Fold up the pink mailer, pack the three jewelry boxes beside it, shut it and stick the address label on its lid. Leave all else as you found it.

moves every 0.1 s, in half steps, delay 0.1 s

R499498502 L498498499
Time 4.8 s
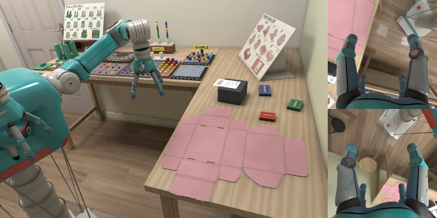C532 R400592360499600500568500573126t500427623i572500623m500572623r428500623e346551313 L474604448500600501432501427126t500573623i573500623m500427623r427500623e444566512

L477498478
L444496443
R496496499 L430496428
L439498440
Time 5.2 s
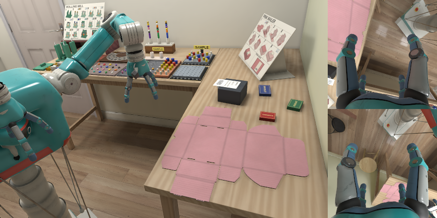C532 R401592360499600500568500573126t500427623i572500623m500572623r428500623e347551313 L467604440501600501432501427126t500573623i573500623m500427623r427500623e441556509

L465500464
L487498488
hold
L498496501
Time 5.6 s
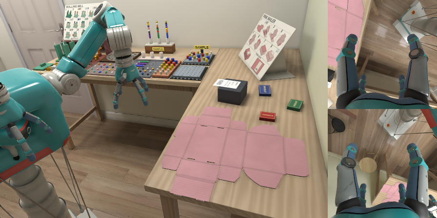C532 R400592360499600501568500573126t500427623i572500623m500572623r428500623e346551313 L460605434501600501432501427126t500573623i573500623m500427623r427500623e437546502

hold
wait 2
L499494502
hold
hold
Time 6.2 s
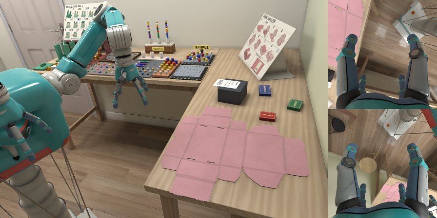C532 R400592360499600500568500573126t500427623i572500623m500572623r428500623e346551313 L460604434500600501432501427126t500573623i573500623m500427623r427500623e437546502

hold
B500500502
B500500507
B500500515
B500500523
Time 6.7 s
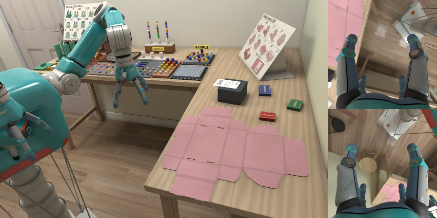C532 R401592360499600501568500574126t500427623i572500623m500572623r428500623e348551313 L460604435500600501433501426126t500573623i573500623m500427623r427500623e435546504

B500501530
R499498502 B500502536
L499498502 B500503542
B500504548
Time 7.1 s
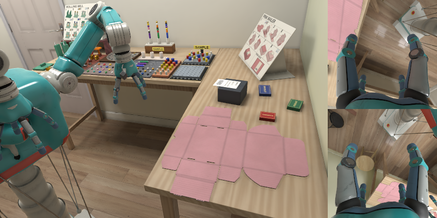C532 R404592365499600500562500579126t500427623i572500623m500572623r428500623e355551314 L458604444501600501438501421126t500573623i573500623m500427623r427500623e429546510

R499498502 B500505553
B500507558
B500509563
R502498501 L499498502500498500500 B500510568
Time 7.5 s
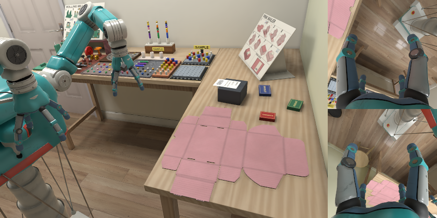C532 R411592375499600500549500587126t500427623i572500623m500572623r428500623e370551317 L451604461500600501451501413126t500573623i573500623m500427623r427500623e413546522

L499498502 B500512570
B500515572
R499498502 B499517573
B499520575
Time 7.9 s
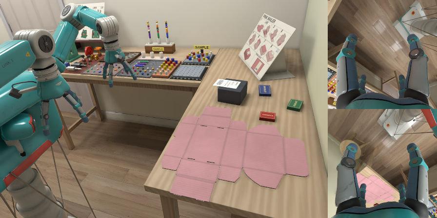C532 R419592391499600500529500596126t500427623i572500623m500572623r428500623e391551325 L439604484500600501472501404126t500573623i573500623m500427623r427500623e388547535

B499522580
L499498502 B500525581
B501527582
R500498500 B503530583
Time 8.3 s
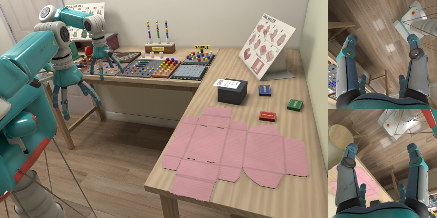C532 R422592409499600500506500600126t500427623i572500623m500572623r428500623e410551338 L420604504500600501496501400126t500573623i573500623m500427623r427500623e358547542

B504532580
B505534576
B506537566
B506539562
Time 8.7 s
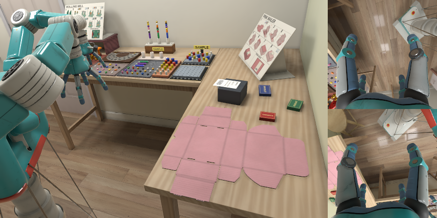C532 R421592433499600500475500597126t500427623i572500623m500572623r428500623e433551365 L390604523500600501526501403126t500573623i573500623m500427623r427500623e317547540

B506541557
B505543551
B504545546
B503547542
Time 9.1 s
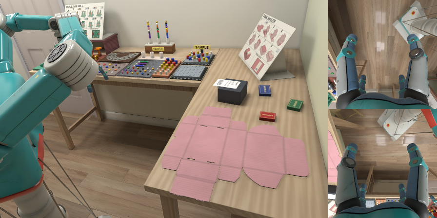C532 R417592450499600499455500589126t500427623i572500623m500572623r428500623e444551386 L367604531500600501546501411126t500573623i573500623m500427623r427500623e293547532

L500498500 B503549537
B503550531
L502498501 B502552526
B501553520
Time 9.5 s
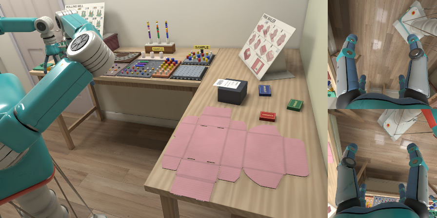C532 R413592461499600499442500581126t500427623i572500623m500572623r428500623e448551399 L352604534500600501559501419126t500573623i573500623m500427623r427500623e280547525

B501555515
L498496499500502500500 B500555513
B500557503
L502498499 B499557499
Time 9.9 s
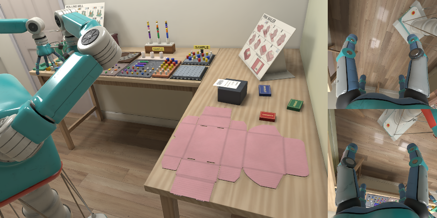C532 R410592467500600499435500576126t500427623i572500623m500572623r428500623e450551409 L342604535500600501566501425126t500573623i573500623m500427623r427500623e272547519

hold
B504558496
B516557499
B530557488
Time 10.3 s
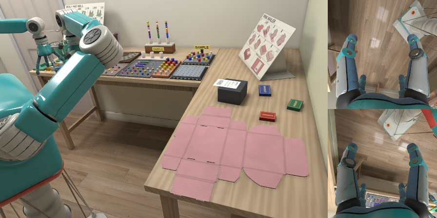C532 R409592469500600500433500574126t500427623i572500623m500572623r428500623e451551412 L341604535500600501567501426126t500573623i573500623m500427623r427500623e271546518

L510502509 B541555480
B550554479
B556553479
B559552478
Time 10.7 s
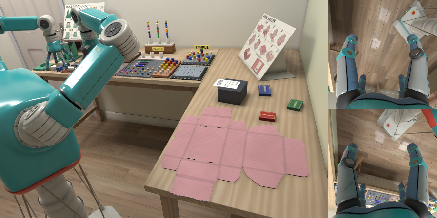C532 R422592483499600499432500573126t500427623i572500623m500572623r428500623e465551426 L353604548499600501568501427126t500573623i573500623m500427623r427500623e283546529

R501498498 B558551478
L501498498 B554550478
B545550477
B535549477
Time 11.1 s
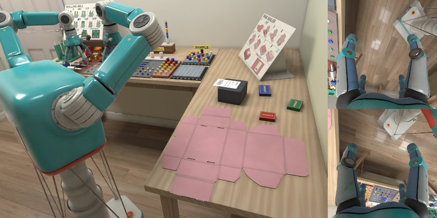C532 R441593501499600499432500573126t500427623i572500623m500572623r428500623e483551443 L371604565499600500568501427126t500573623i573500623m500427623r427500623e301546546

B522549476
R497496497 B509549476
B503549471
B502548471
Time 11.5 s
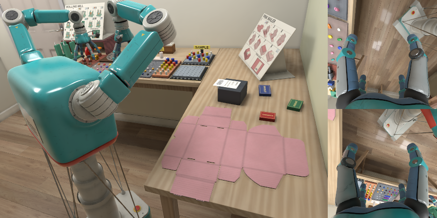C532 R449593507499600499433500574126t500427623i572500623m500572623r428500623e491551449 L380604573499600500568501426126t500573623i573500623m500427623r427500623e310546554

B504547466
B506547451
R502498499 L502498499 B508546436
B510545427
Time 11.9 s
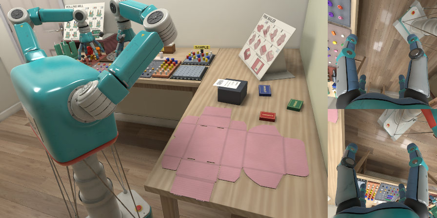C532 R452592507499600499435500576126t500427623i572500623m500572623r428500623e492551447 L386604575500600500565501424126t500573623i573500623m500427623r427500623e316546559

R501498498 B512543420
B514541412
L502498501 B515539405
B517536400
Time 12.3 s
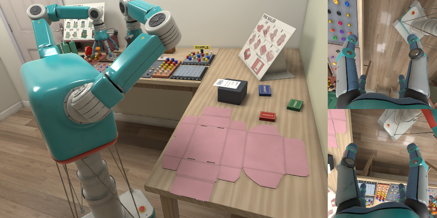C532 R464592500499600499447500585126t500427623i572500623m500572623r428500623e495551436 L408604577500600501553501415126t500573623i573500623m500427623r427500623e336546572

R501498498 B519533396
B521531392
R502498499500502500500 L501498498 B521528389
B522525388
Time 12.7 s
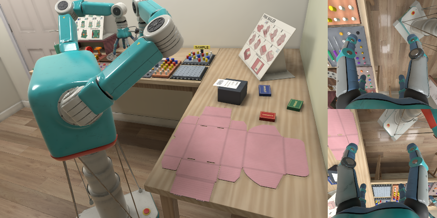C532 R478592488499600500467500594126t500427623i572500623m500572623r428500623e495551418 L440604575500600501534501406126t500573623i573500623m500427623r427500623e369546586

L501498498 B523522388
B524518388
B525516388
B525513390
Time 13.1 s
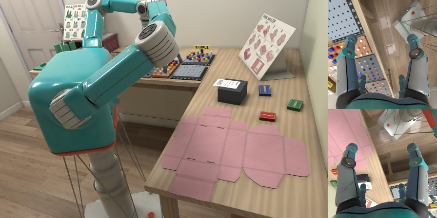C532 R491592471499600500491500600126t500427623i572500623m500572623r428500623e490551400 L475604565500600501510501401126t500573623i573500623m500427623r427500623e409545592

B525510395
B524507399
B523505405
L498496499 B522502416
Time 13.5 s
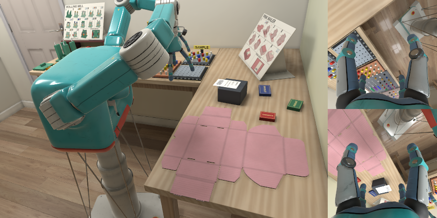C532 R500592452499600500515500599126t500427623i572500623m500572623r428500623e482551383 L507604547500600501486501401126t500573623i573500623m500427623r427500623e449545589

B521500428
B519498440
B516497451
R498498499500498500500 L498498501 B513495462
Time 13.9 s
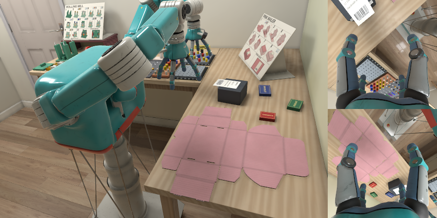C532 R504592435499600500535500594126t500427623i572500623m500572623r428500623e472551371 L530604526500600501466501406126t500573623i573500623m500427623r427500623e481545580

R498498501 B510493474
B506492486
R499496504 L497498503 B503491496
hold
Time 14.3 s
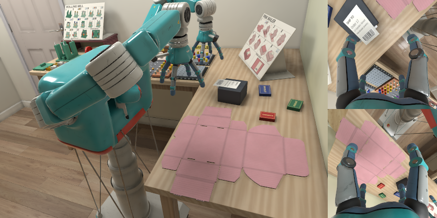C532 R506593426499600500542500591126t500427623i572500623m500572623r428500623e468551366 L540604515500600501458501409126t500573623i573500623m500427623r427500623e496546573

hold
hold
hold
hold
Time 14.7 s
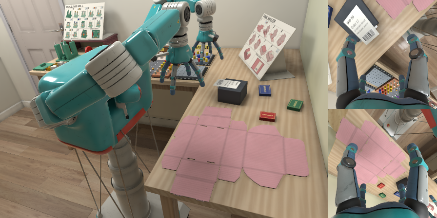C532 R505592427499600500543500591126t500427623i572500623m500572623r428500623e468551366 L539604515500600501458501409126t500573623i573500623m500427623r427500623e496546573

B500500500
hold
L501498502
L505496506496498499500
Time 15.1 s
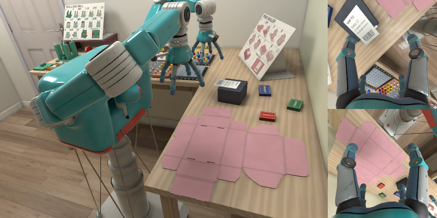C532 R505592427499600500543500591126t500427623i572500623m500572623r428500623e468551366 L539604516500600501458501409126t500573623i573500623m500427623r427500623e496546573

L509496511495496496500e496512513
L512496514493496496500e495514517
L515498513491494495500e496518520
L519500514489494495500e499526523
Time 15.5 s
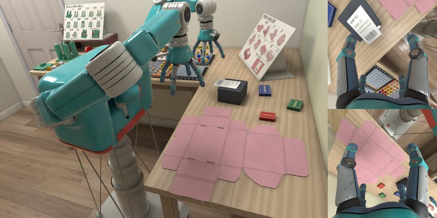C532 R505592427499600500543500591126t500427623i572500623m500572623r428500623e468551366 L541604517502600497460498408126t500573623i573500623m500427623r427500623e496548576

L522502517489494495500e501532525
L524502516487494494500e503536526
L526506512487494496500e507540525
L527510506485496495500e513544521
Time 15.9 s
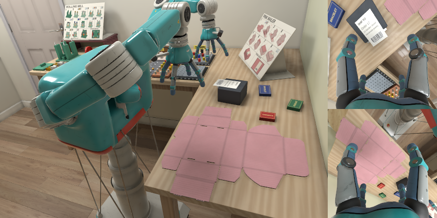C532 R505592427499600500543500591126t500427623i572500623m500572623r428500623e468551366 L546605520506599489464492407126t500573623i573500623m500427623r427500623e496555581

L529516501485498495500e518548518
L530518492485500495500
L531520482486502498500e532550506
L529522473488506498500e541558502
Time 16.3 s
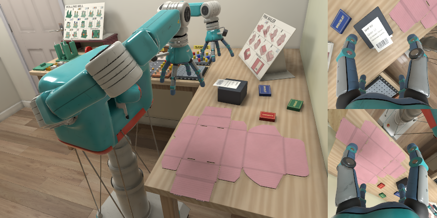C532 R505592427499600500543500591126t500427623i572500623m500572623r428500623e468551366 L553608520510597477465482408126t500573623i573500623m500427623r427500623e499564585

L531522461489508496500e547550491
L527522452490510497500e547540483
L524518442493512496500e552534474
L522516436495514494500e552526468
